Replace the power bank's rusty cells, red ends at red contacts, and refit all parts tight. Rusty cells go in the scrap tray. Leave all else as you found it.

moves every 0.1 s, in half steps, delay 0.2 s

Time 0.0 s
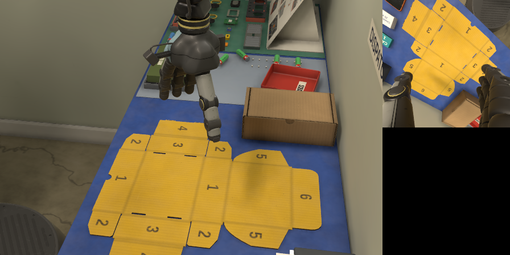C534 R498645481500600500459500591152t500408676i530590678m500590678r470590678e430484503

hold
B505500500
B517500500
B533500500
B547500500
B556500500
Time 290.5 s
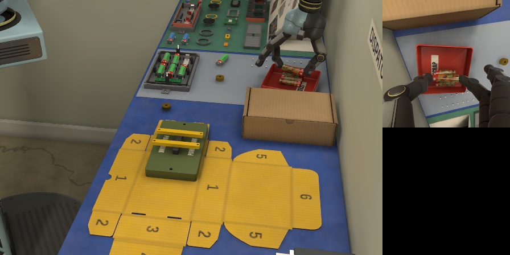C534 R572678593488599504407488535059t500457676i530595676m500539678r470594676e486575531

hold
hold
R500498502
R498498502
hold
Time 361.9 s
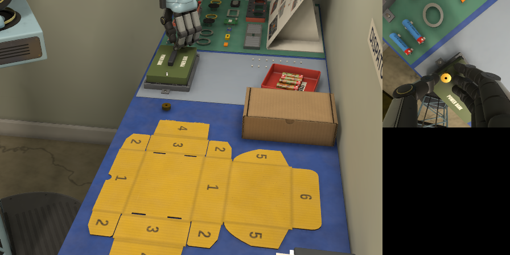C534 R487680640500600500579499439030t500472676i530526678m500526678r470526678e432511617

R498500500500384500500
R500500500500384500500
R500500500500384500500e536502444
R500500500500384500500
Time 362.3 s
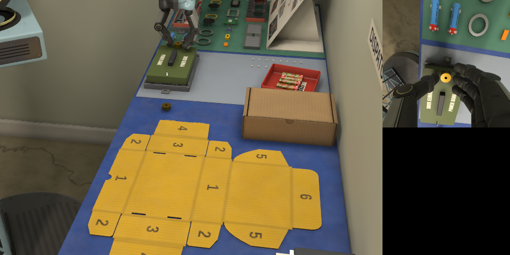C534 R486680640501600500599499515030t500472676i530526678m500526678r470526678e438510608

R500500498500384502500
R500500500498384502500
R500500500498384500500
R500502500500384500500
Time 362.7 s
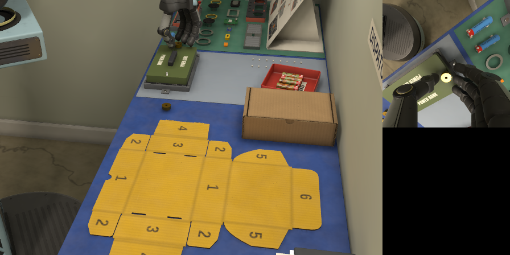C534 R486680640500600500557500582030t500472676i530526678m500526678r470526678e445511598

R498502500500384500500
R500500500500384500500
R500500500500386500500
R500500498500388500500
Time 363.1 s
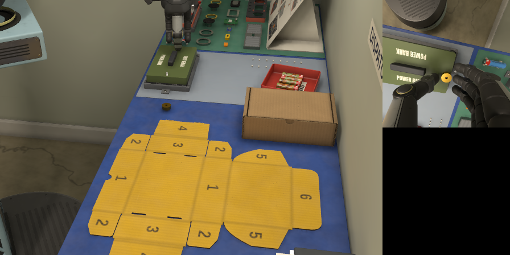C534 R486680641500600500480500598030t500472676i530526678m500526678r470526678e451514588

R500502498500388500500
R500500500498388500500
R498502502498392500500
R500500500500394500500e536530446
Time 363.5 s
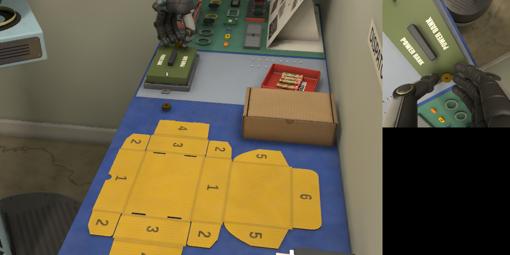C534 R486680641500600500416500555030t500472676i530526678m500526678r470526678e457518578

R500502500500396502500
R502502500500396500500
R500504500500398500500
R498502500500398500500
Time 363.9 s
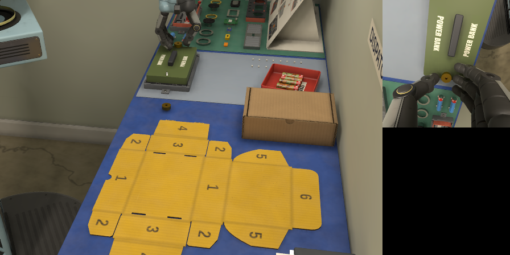C534 R486681641500600500401500485030t500472676i530526678m500526678r470526678e464524568

R498500500500400500500
R500502500500400500500
R500502500498402500500e524538461
R500502500500426500500
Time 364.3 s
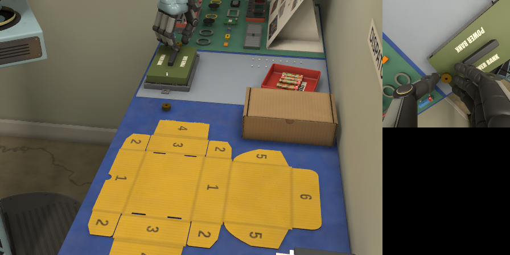C534 R486681641500600500434500425030t500472676i530526678m500526678r470526678e469530560

R500502500500464500500
R500500500500490500500
hold
R500500500
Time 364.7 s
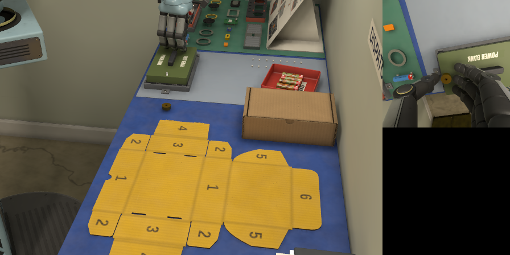C534 R486681641500600500463500407030t500472676i530526678m500526678r470526678e471534556

R498500500500502500500t500503500i500497500m500498500r500498500
Rt500506500i500494500m500495500r500495500
R500500500500504500500m500495500
R500500500500506500500i500496500m500495500r500495500
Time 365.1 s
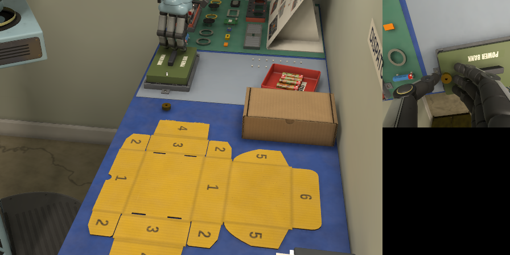C534 R486681641500600500463500407027t500474676i530524678m500524678r470524678e471534557

R500498500500514500500t500506498i500497499m500497499r500498499
R500500500500544500500t500510496i500496498m500495498r500496498
R500500500500576500500t500510496i500496498
R500500500500594500500t500508497
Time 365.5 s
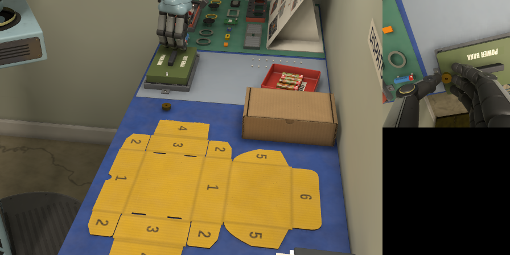C534 R486681641500600500451500413020t500478676i530519678m500522678r470520677e470532558

R500498498500598500500t500509497i500497500m500493498r500498500e478468535
R500498498500598500500t500510497i500498500m500492498r500498500
R500498498500600500500
R498498500500602498500t500509497
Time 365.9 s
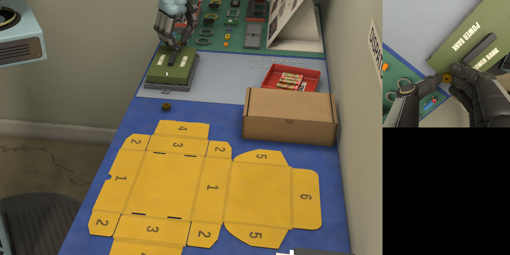C534 R486681641500600500408500462019t500479675i530516677m500522678r470517676e466526566

R498498498500604498500t500506498m500494498
R498498500502604500500t500503499i500502501m500495499r500502501
R498498500502606500500t500502499m500496499r500503501e474476541
R498498500500610500500t500501499i500503501m500497499r500503501
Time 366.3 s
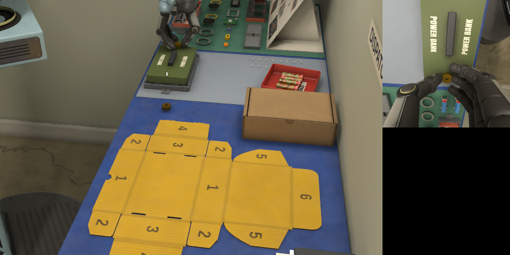C534 R486681641500600500405500532020t500479676i530515677m500522678r470516676e460520575

R498500500500612500500t500501500r500503501
R500500500500612500500m500496499
R500498500500612500500t500505499m500496499r500499500
R500500500500614500500t500507498i500499500m500495499
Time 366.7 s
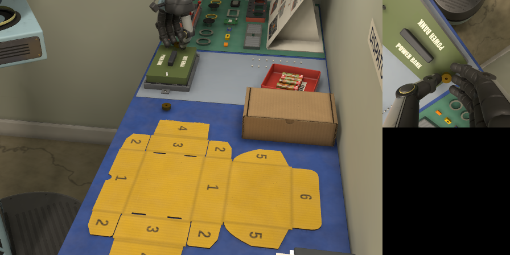C534 R486681641500600500454500589021t500477676i530518678m500522678r470520678e454516584

R500500500500616500500t500506498
R500500500502616500500t500505498m500496499
R500500500502616500500t500503499i500501500r500501500
R500498500500618500500t500502499m500497499
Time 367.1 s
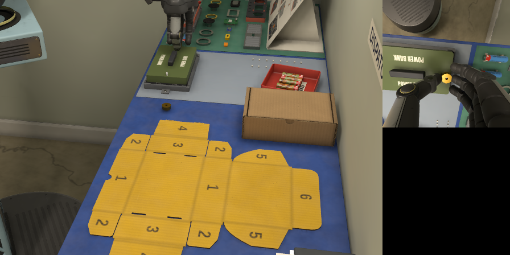C534 R486681640500600500532500595020t500478676i530517678m500522678r470518677e448513594

R500498500500618500500
R500500500500616500500
R500500500500616500500t500504499m500496499
R502500500500616500500t500505499i500499500r500499500
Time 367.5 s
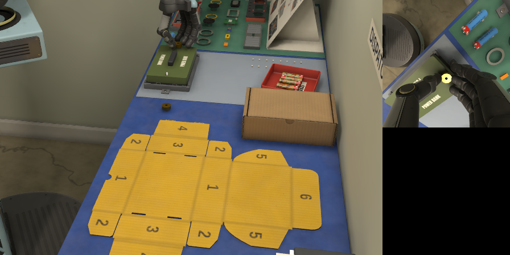C534 R486681640500600500591500542021t500477676i530518678m500522678r470519678e442511604

R502500500500616500500t500506499m500495499
R502500500500616500500t500506498m500496499
R500500500500616500500
R500500500500618500500t500504498m500497499r500501500
